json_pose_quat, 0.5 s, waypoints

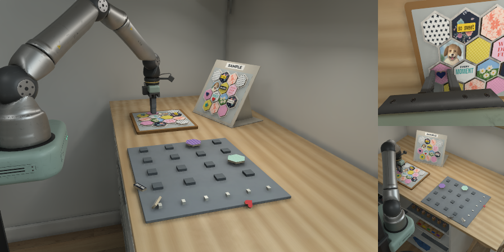R 493 402 851, 0 0 -100, 0 -100 0, 27. Camera 264 -940 1230, 27 91 -32, 96 -29 0
{"arm": {"position": [0.493, 0.402, 0.851], "rotation": [0.001, -1.000, 0.001, -0.002], "gripper": 0.027}}

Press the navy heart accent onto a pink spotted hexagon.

{"arm": {"position": [0.492, 0.402, 0.858], "gripper": 0.028}}
